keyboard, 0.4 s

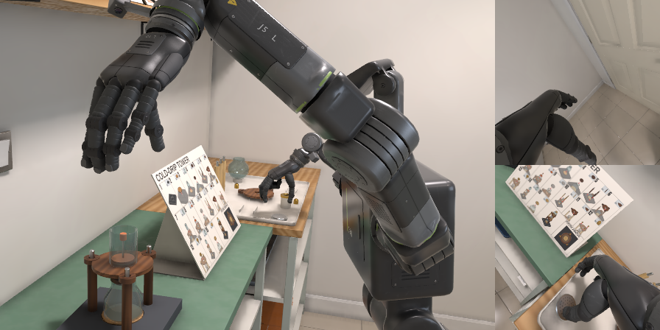R 134 506 1665, -3 100 -1, -99 -3 -13, 70, tips 15 4 125, 23 90 125, 6 89 126, -10 40 66, -21 39 59. L -132 128 583, 0 100 0, 43 0 90, 96, tips 15 12 123, 21 -106 124, 4 -106 125, -13 -107 122, -28 -104 102. Base. Camera 597, 1 23 97, 100 -6 0

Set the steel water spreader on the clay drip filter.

R> d14 f37 w26
